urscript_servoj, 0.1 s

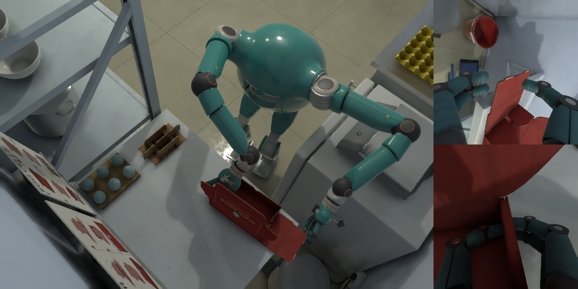R joints 143 19 -109 76 -110 73 16, 658 75 17, 73 -19 -66, -22 -97 4, 5, tips 0 -11 129, 12 11 129, -12 12 131. L joints 122 113 -107 115 -118 26 55, 588 441 6, 76 -7 -64, 65 12 75, 52, tips 0 35 132, 12 -34 133, -12 -34 133. Torso joints 329. Base. Camera 1053 287 1376, -40 -21 -89, -53 84 4
servoj([2.4933, 0.3270, -1.9097, 1.3198, -1.9268, 1.2822, 0.2867]) # right
rq_move(244) # right
set_thumb([0.000, -0.011, 0.129]) # right
set_index([0.012, 0.011, 0.129]) # right
set_middle([-0.012, 0.012, 0.131]) # right
servoj([2.1314, 1.9788, -1.8689, 2.0058, -2.0568, 0.4526, 0.9598]) # left
rq_move(150) # left
set_thumb([0.000, 0.035, 0.132]) # left
set_index([0.012, -0.034, 0.133]) # left
set_middle([-0.012, -0.034, 0.133]) # left
set_torso([0.329])
set_base([0.000, 0.000, 0.0000])

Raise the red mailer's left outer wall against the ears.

servoj([2.4912, 0.3289, -1.9126, 1.3236, -1.9337, 1.2789, 0.2943]) # right
rq_move(255) # right
set_thumb([0.000, -0.002, 0.123]) # right
set_index([0.012, 0.006, 0.126]) # right
set_middle([-0.012, 0.002, 0.125]) # right
servoj([2.1217, 1.9227, -1.8626, 1.9496, -2.0514, 0.4421, 0.9685]) # left
set_thumb([0.000, 0.035, 0.133]) # left
